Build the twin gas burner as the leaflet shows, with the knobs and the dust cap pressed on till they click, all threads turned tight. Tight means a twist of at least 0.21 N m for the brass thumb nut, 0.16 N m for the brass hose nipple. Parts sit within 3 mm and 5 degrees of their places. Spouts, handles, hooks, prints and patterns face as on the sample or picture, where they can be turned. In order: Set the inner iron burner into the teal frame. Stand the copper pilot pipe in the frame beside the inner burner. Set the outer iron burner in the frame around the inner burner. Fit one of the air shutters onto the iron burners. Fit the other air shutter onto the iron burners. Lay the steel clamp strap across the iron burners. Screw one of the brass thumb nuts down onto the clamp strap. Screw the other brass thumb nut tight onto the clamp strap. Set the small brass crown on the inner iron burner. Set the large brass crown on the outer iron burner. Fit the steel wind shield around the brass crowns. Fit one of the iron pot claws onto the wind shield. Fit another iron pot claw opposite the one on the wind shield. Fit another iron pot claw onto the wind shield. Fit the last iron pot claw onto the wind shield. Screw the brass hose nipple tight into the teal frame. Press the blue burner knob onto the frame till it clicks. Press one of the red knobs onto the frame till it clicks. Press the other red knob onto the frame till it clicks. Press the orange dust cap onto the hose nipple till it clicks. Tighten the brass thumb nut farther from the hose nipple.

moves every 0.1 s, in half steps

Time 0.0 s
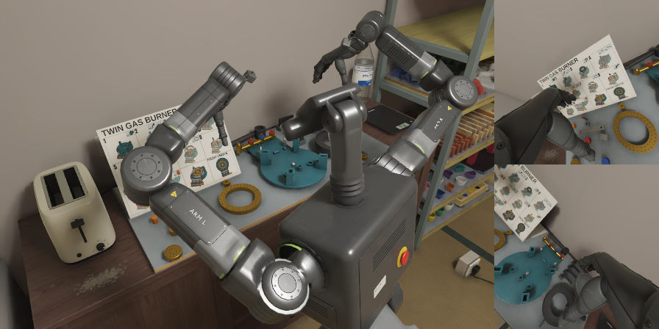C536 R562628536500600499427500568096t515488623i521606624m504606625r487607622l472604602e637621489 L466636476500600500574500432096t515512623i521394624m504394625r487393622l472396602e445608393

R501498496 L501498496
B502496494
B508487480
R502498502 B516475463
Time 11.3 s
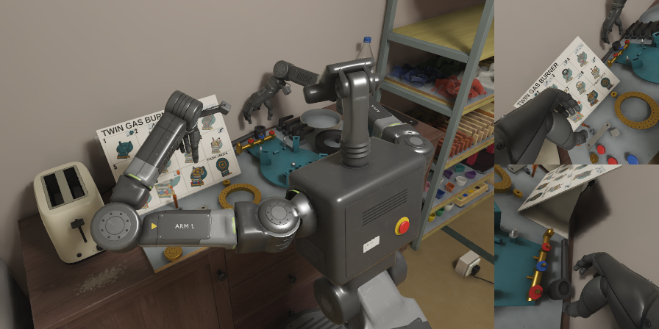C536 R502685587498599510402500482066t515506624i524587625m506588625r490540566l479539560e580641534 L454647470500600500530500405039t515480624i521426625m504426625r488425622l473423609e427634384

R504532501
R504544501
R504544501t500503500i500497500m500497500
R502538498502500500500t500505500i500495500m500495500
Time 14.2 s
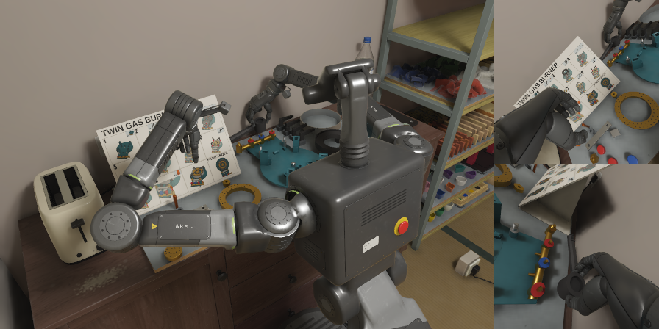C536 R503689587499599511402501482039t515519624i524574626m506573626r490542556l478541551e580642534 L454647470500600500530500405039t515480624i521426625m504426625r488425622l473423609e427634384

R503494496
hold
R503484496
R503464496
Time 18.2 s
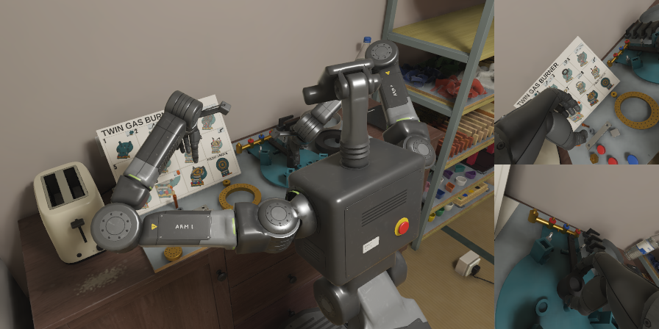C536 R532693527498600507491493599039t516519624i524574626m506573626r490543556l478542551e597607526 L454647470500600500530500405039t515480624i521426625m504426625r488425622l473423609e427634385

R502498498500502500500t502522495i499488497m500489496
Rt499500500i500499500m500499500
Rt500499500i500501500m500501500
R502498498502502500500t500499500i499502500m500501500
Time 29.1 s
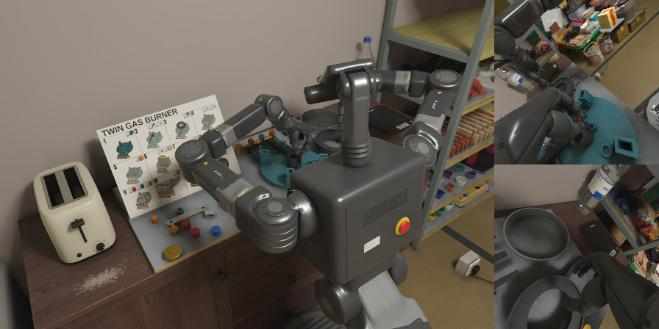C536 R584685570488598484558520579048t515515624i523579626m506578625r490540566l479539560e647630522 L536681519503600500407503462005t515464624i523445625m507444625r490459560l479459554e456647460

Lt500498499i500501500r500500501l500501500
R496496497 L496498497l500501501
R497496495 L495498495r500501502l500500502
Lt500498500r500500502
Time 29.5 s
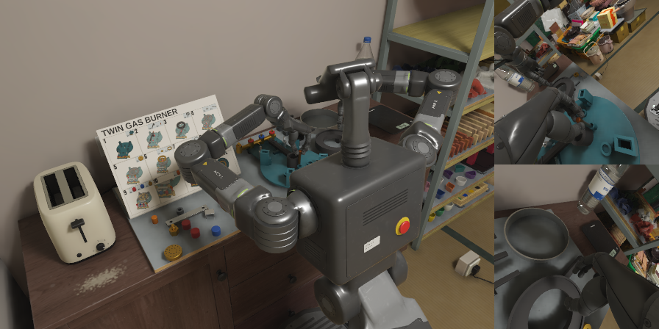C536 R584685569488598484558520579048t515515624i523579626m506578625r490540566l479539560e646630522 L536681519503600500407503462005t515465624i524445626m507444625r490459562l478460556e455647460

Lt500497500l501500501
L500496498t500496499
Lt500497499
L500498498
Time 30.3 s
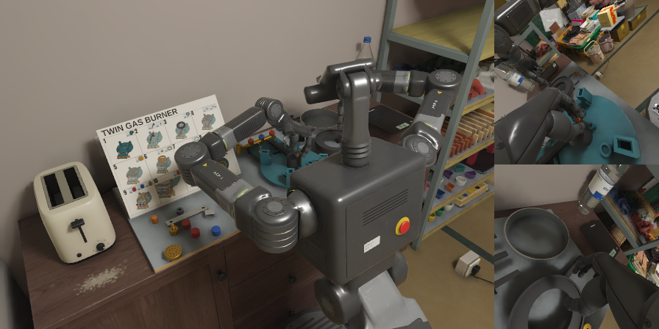C536 R584685569488598484558520579048t515515624i523579626m506578625r490540566l479539560e646630522 L536684519503600502407503462006t515465625i524445626m507444626r490459563l479460557e455649460

L498524498
L498522498
L498512498
Lr500501501
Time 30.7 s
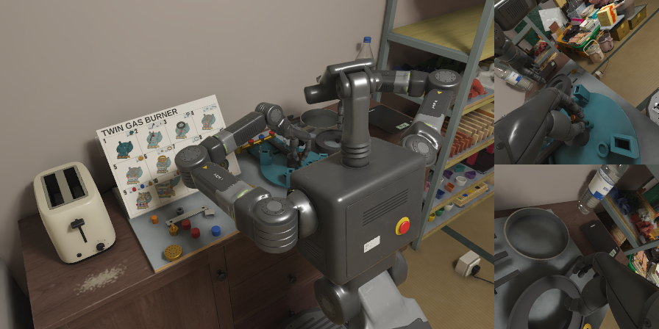C536 R584685569488598484558520579048t515515624i523579626m506578625r490540566l479539560e646630522 L536688519503600502407503462004t515464625i524445625m507445625r490459564l479460557e455651459

hold
Ll500501501
hold
L500492498
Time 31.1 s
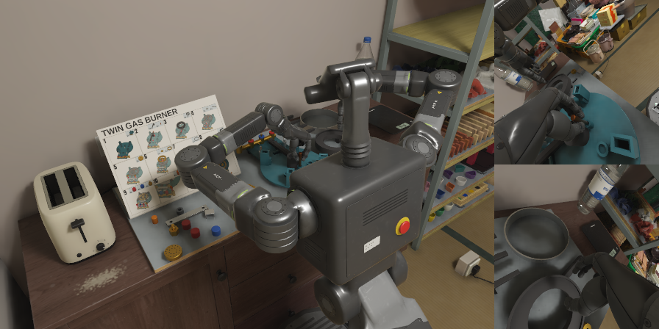C536 R584685569488598484558520579048t515515624i523579626m506578625r490540566l479539560e646630522 L536688519503600502407503462004t515464625i524445625m507445625r491460564l479461558e455651459

L500482498
L499474494502500498500
L494474487507500495500
L493480484507500493500
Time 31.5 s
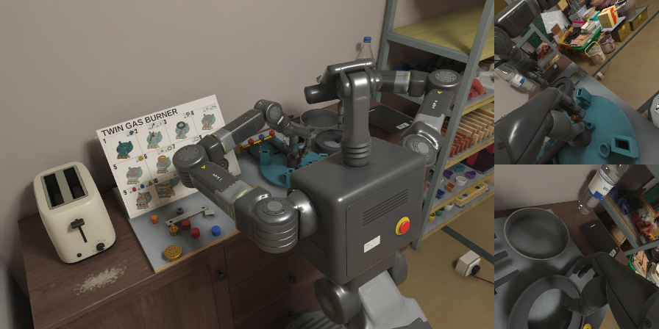C536 R584685569488598484558520579048t515515624i523579626m506578625r490540566l479539560e646630522 L536684518505600504408506462004t515464625i524445625m507445625r491460564l479461558e454650458

hold
hold
hold
hold
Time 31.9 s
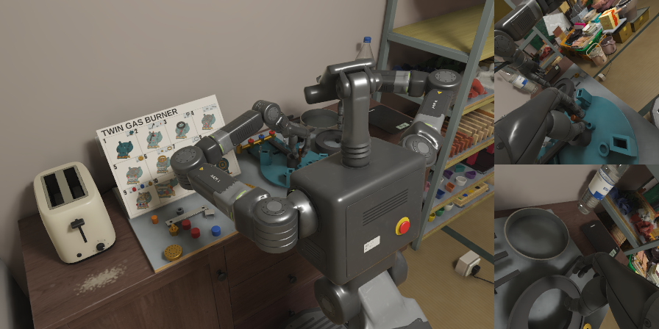C536 R584685569488598484558520579048t515515624i523579626m506578625r490540566l479539560e646630522 L536683517506600505408508462004t515464625i524445625m507445625r491460564l479461558e452650457

hold
L500506498
L500518500498500500500
L500524500
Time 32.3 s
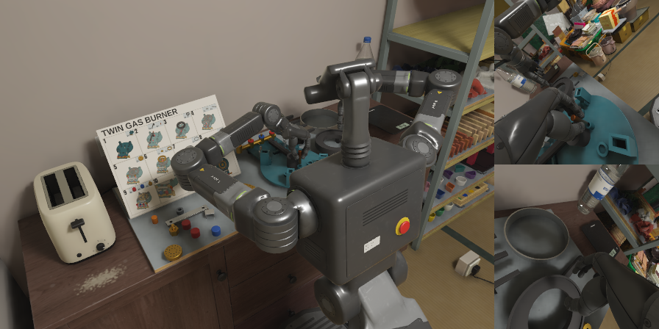C536 R584685569488598484558520579048t515515624i523579626m506578625r490540566l479539560e646630522 L536686518506600504408507462004t515464625i524445625m507445625r491460564l479461558e453652457

L498524498e502508500
L499522496e500506500
L499520496
L498514498
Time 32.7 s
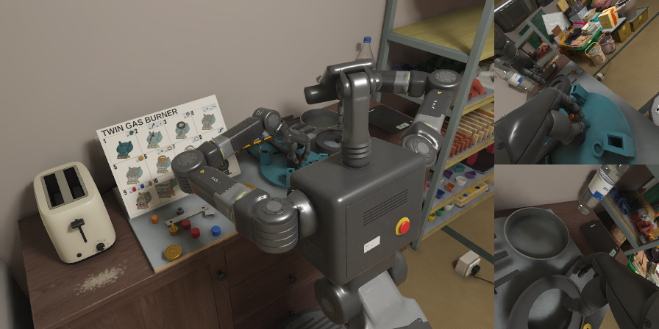C536 R584685569488598484558520579048t515515624i523579626m506578625r490540566l479539560e646630522 L536690517506600504408507462004t515464625i524445625m507445625r491460564l479461558e452654457

hold
hold
hold
L501486496
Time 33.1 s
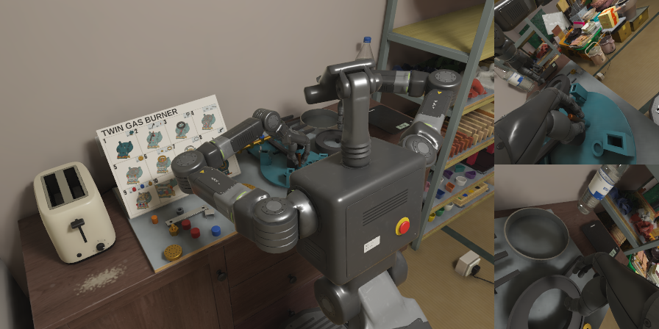C536 R584685569488598484558520579048t515515624i523579626m506578625r490540566l479539560e646630522 L536691518506600504408507462004t515464625i524445625m507445625r491460564l479461558e452654457

L501472496
L499464494500500498500
L495468491501500496500
L495480493
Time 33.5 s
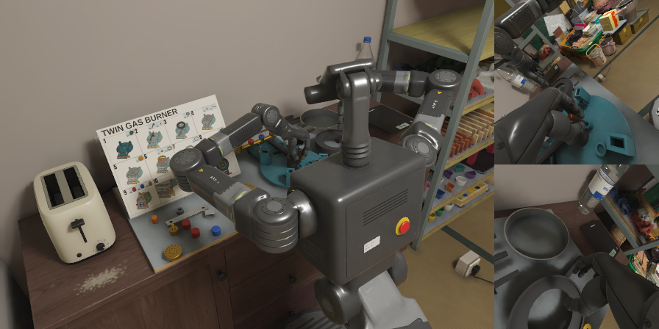C536 R584685569488598484558520579048t515515624i523579626m506578625r490540566l479539560e646630522 L535685517508600504408509462004t515464625i524445625m507445625r491460564l479461558e452652457

hold
hold
hold
hold
L499506494
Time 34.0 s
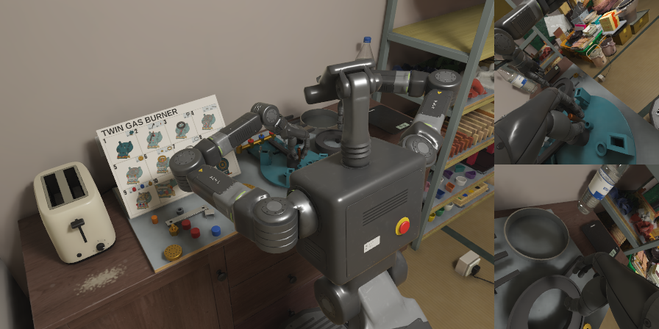C536 R584685569488598484558520579048t515515624i523579626m506578625r490540566l479539560e646630522 L535685517508600504408509462004t515464625i524445625m507445625r491460564l479461558e452652456

L499516492502500502500
L499524494
L499524496
L498524498
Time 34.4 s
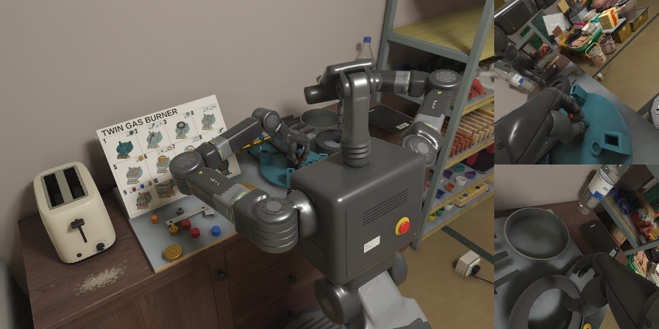C536 R584685569488598484558520579048t515515624i523579626m506578625r490540566l479539560e646630522 L535690516507600505408508462004t515464625i524445625m507445625r491460564l479461558e451654456

L498520498
L501512496
hold
hold
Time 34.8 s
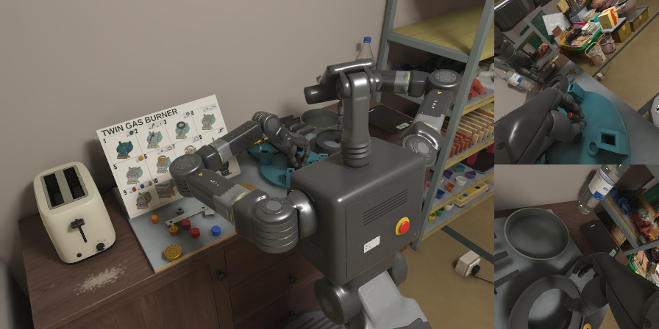C536 R584685569488598484558520579048t515515624i523579626m506578625r490540566l479539560e646630522 L535692516507600505408508462004t515464625i524445625m507445625r491460564l479461558e451656456

hold
L498498498500502500500t500499500
Lt499500500
Lt500501500i500499500m500499500
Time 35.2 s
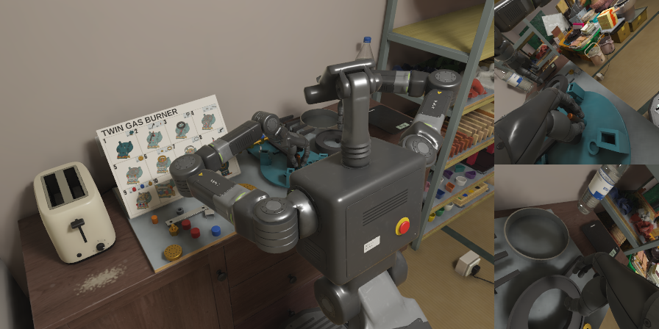C536 R584685569488598484558520579048t515515624i523579626m506578625r490540566l479539560e646630522 L535692516507600505407508463004t515465625i524445625m507445625r491460564l479461558e451656456

L500496498t500502500i500498500m500498500
L500486498t500503500i500497500m500497500e502486502
L500472498t500503500i500496500m500496500
L498464498t500506500i500492500m500493500r500500501
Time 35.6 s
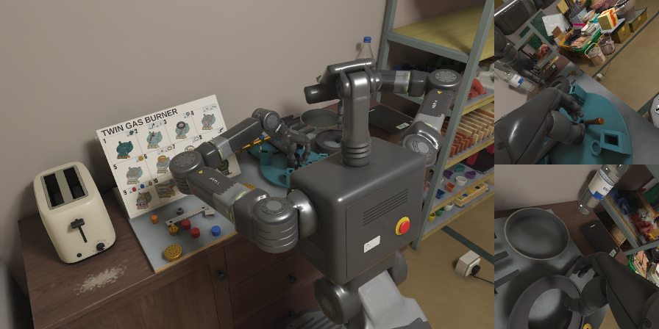C536 R584685569488598484558520579048t515515624i523579626m506578625r490540566l479539560e646630522 L535689516507600505407508463012t515468625i524441625m507441625r491460565l479461558e451653456

L498466498500498500500t500504500m500494500l500500501
L498476498
Lt500500499
hold
hold
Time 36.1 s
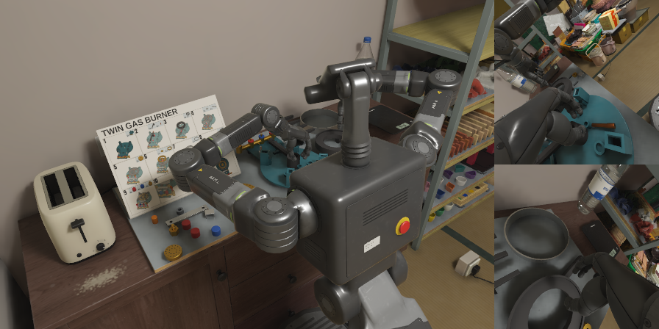C536 R584685569488598484558520579048t515515624i523579626m506578625r490540566l479539560e646630522 L535685516507600505408508462020t515471624i524436625m507436625r491460565l478461559e451651456

hold
L500484498
L500470498
L500460498
L501464496
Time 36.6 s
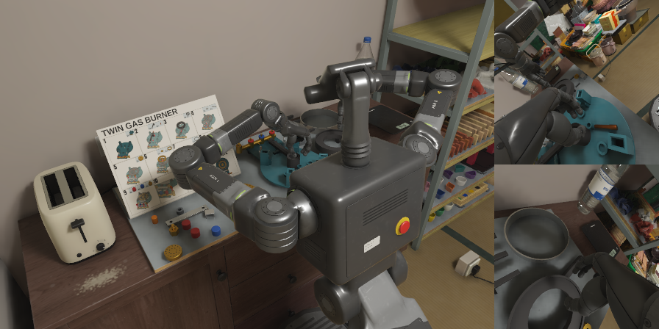C536 R584685569488598484558520579048t515515624i523579626m506578625r490540566l479539560e646630522 L535681516507600505408508462020t515471624i524436625m507436625r491460565l478461559e452649457

L501476496
L499490496
L498496498
hold
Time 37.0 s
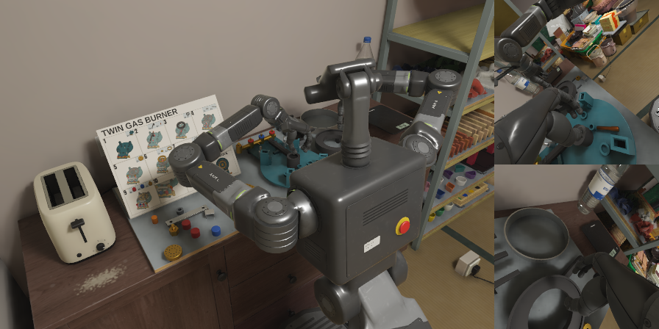C536 R584685569488598484558520579048t515515624i523579626m506578625r490540566l479539560e646630522 L535678516507600505408508462020t515471624i524436625m507436625r491460565l478461559e452648457

hold
Lt500501501i500498501
Lt500509502i499488502m499508494
Lt500524502i497473502m498518477
Lt500534499i495466498m499519461
